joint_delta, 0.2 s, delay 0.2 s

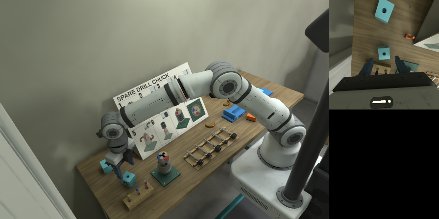R joints -63 40 71 0 69 42, 359 572 991, 1 0 -100, 36 -93 0, 62. Torso joints 456. Base. Camera -199 753 1690, 65 -45 -61, -63 -77 -9

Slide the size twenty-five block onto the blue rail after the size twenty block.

R500501499503496493500
